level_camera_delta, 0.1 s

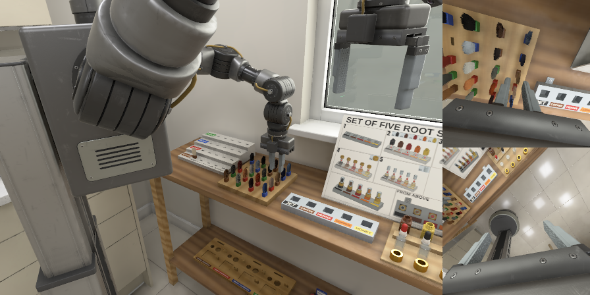R 227 113 435, 0 100 0, 38 0 -92, 110. L 173 490 888, 0 100 0, 76 0 -65, 25. Base. Camera 584, -2 41 91, 100 6 0

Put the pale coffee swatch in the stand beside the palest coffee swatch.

R500500501 L504503498500500499500
